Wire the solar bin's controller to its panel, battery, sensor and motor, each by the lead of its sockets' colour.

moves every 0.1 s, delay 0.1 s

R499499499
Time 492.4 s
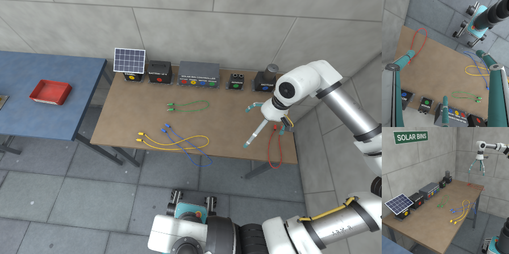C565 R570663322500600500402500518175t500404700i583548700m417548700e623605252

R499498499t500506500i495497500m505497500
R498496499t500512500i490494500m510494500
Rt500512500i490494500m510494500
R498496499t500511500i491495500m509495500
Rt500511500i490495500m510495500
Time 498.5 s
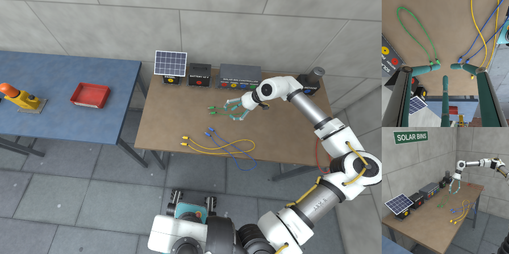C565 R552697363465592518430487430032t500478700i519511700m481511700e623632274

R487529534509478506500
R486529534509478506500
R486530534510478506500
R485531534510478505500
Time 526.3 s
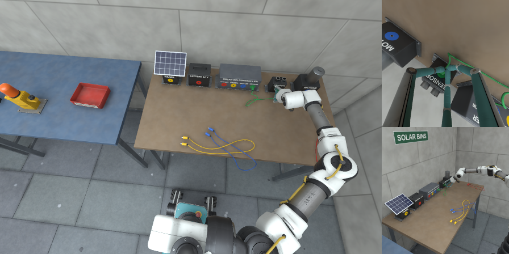C565 R637723413522570568402517514004t500491697i510502699m505505694e623650277

hold
R497498498t500536483i452475468m532476476
R495499497500498500500t500522491i468484482m516485489
R493499497499498500500t500501500i493499496m493499501
Rt500491503i506506500m480506505
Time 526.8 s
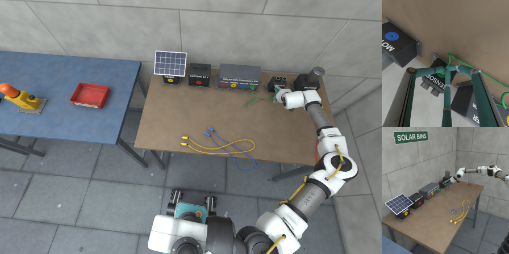C565 R637723413522570568402517514004t500491697i510503699m504505694e623650277

Rt500489503i508507500
R497499498t500489503i509506501m483504505
Rt500496501i504502501m494501502
Rt500501500i500500501
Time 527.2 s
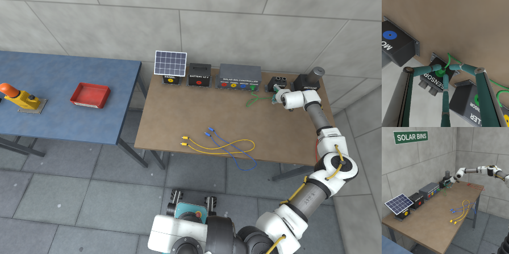C565 R636723413521571567402517513026t500479700i517510699m484509700e623650277

Ri499499500
hold
R498496496t500500499
R496491491
R496485484t500496500i503502500m497502499
R498478474500501501500
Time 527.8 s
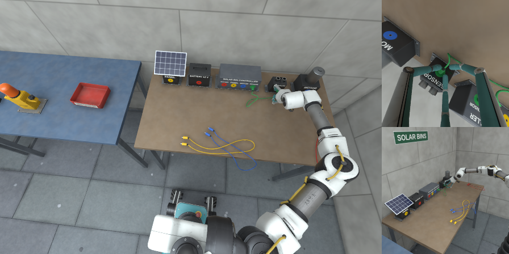C565 R636723412521571567402517512025t500481699i516509700m484509700e624649276

R506476465500502501500
R519482456499504503500
R533489451498506504500
R543496449498508505500
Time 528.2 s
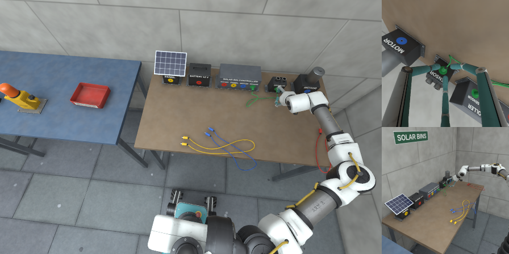C565 R637717404521571567402516514032t500478700i519511700m481511699e630645266

R547499448498509505500e519503457
R549500448498509505500
R549499448498509505500
R549500449498509504500
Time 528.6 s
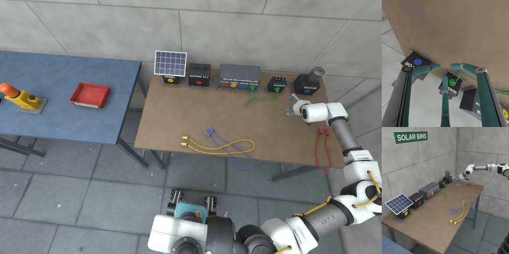C565 R653716386524574563403511524032t500478700i519511700m481511699e637646251

R549501449498509505500
R550500449497509504500
R550500448497509505500
R550500448498509505500
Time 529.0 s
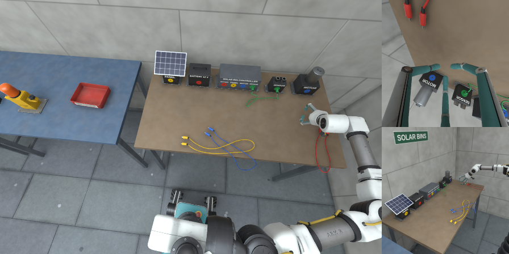C565 R670717369526576559406506533032t500478700i519511700m481511699e641648238

R549501449498508505500
R549503451498508504500
R546507458498508504500
R537514470499506503500
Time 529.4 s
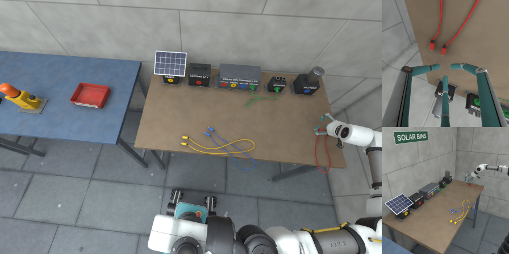C565 R687718352527579555409502542032t500478700i519511700m481511699e642651227

R525517483499504502500
R513512493
hold
hold
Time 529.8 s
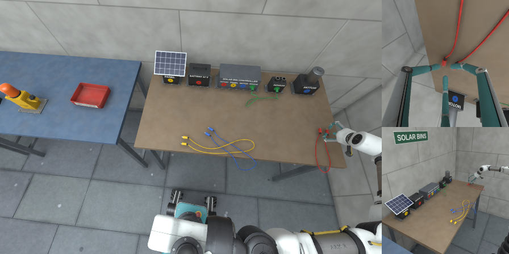C565 R697723345527581552412500547032t500478700i519511700m481511699e642652225

hold
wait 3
R497498500
hold
hold
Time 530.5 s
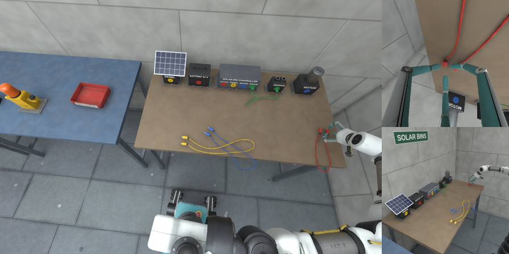C565 R698724345528581552412500547032t500478700i519511700m481511699e642652225

hold
R499506500500503500500t500499500i501501500m499500500
R500515501500506500500
R500521502500507500500e499501513
R499522501e499502511
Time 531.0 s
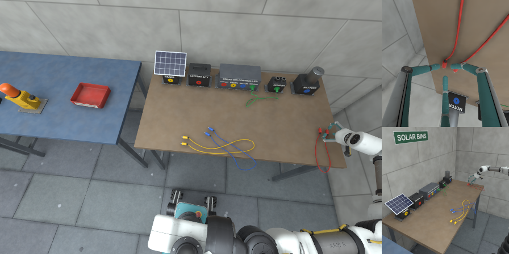C565 R698726345529581551413500549033t500477700i520512700m480511699e642653226

R499517500e499502509
R498513499
R499509499i505500502
Ri508501503
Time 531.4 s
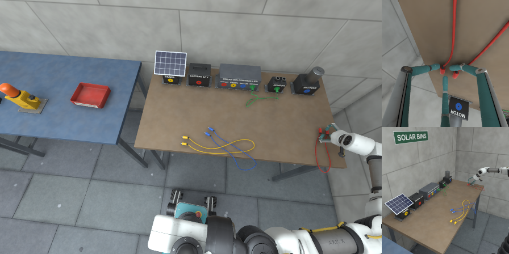C565 R699732346531581550415499553030t500477700i514511697m480511699e642653228

Rt500506500i503498503m504498500
Rt500512500i499496503m509495500
Rt500512500i498495503m510495500
Rt500506500i502498503m509495500
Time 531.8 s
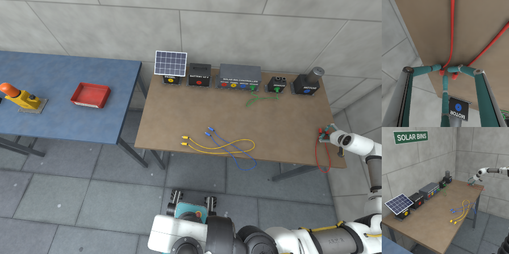C565 R699732346531581550415499553023t500480700i509508697m482510699e643653229

Ri503499501m502498499
R500504498t500508496i496496497m509493496
hold
Rt500507497
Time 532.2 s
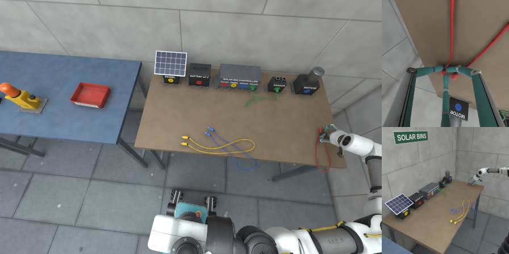C565 R699733346531581551415499553013t500487700i505505698m486510699e643653229

Ri498496499m507493498
Rt500506499i498495499m505494498
Rt500507498i496494498m507493497
Rt500509497i495493497m508492496
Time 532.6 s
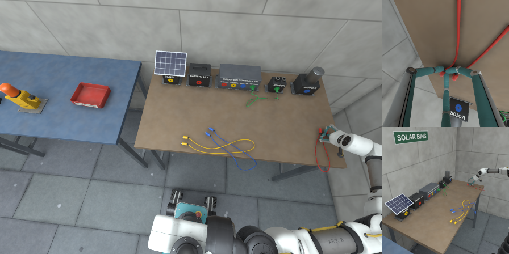C565 R699733346531581550415500553007t500489698i503506697m491509698e643653229

R499500498t500510497i494492497m509491496
R499490498t500511496i492492496m510490495
R497479499t500512496i491491496m511489495
R493464501t500513496i490490495m512489495
R485455503500499500500t500515495i489490494m511489494
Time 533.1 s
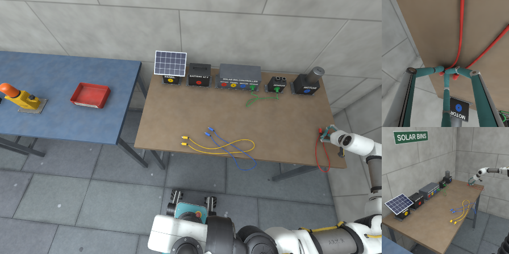C565 R699731345531581550415500553004t500489698i501505696m495508697e642652228

R472454508500498500500t500516495i488489494m512488494
R460458512500496500500t500518494i486489493m514487493
R450462516500495500500t500519493i485488492m515486492
R444466518500495500500t500520492i483487490m517485491
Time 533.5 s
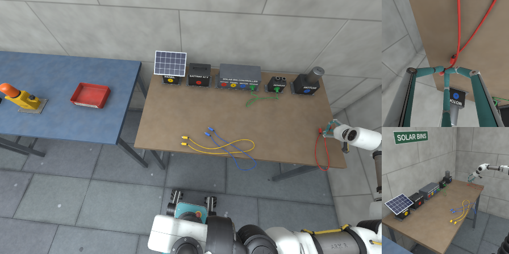C565 R691718348530581551414500551003t500489699i502504697m495508697e642650226

R440468520500494500500t500521492i481486490m518485490
R438470520500494500500t500522491i480486489m520484489e499489513
R438471521500494500500t500523491i479485488m521483489e499486515
R437473521500494500500t500524490i478484487m522482488e496487518
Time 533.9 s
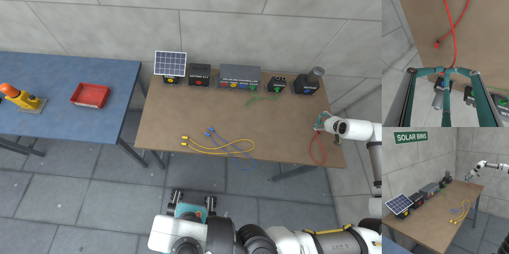C565 R673707354527581552411500546003t500490698i502504697m495508697e642647227

R436477521500494500500t500525490i477484486m523482487
R435481521499494500500t500526489i475483485m524481486
R435485521500494500500i474482484m526480485
R434489522500493500500t500527488
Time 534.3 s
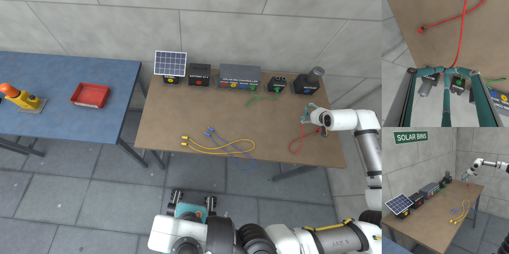C565 R652700362523581554408500540002t500490698i502504697m495508697e641643233

R433494522500493501500e493489529
R434498522500494501500e491489532
R434502522500494500500e489489533
R434507521500494500500i473482484e488491535
